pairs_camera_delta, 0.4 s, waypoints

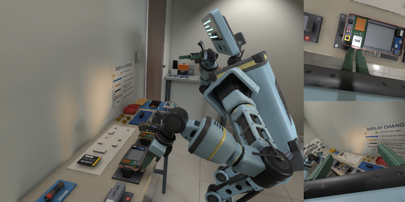R 217 -274 1189, -89 18 -43, -46 -17 87, 110. L -24 225 678, -49 79 37, 24 -28 93, 8. Base. Camera 459, 4 -95 -30

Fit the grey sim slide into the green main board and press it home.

R: position x=+0 y=+0 z=+0 | L: position x=-1 y=-3 z=+0 rotation rx=+0.0 ry=+0.5 rz=+0.4 grip=+1 | base forward=+0 left=+0 turn_left=+0.0
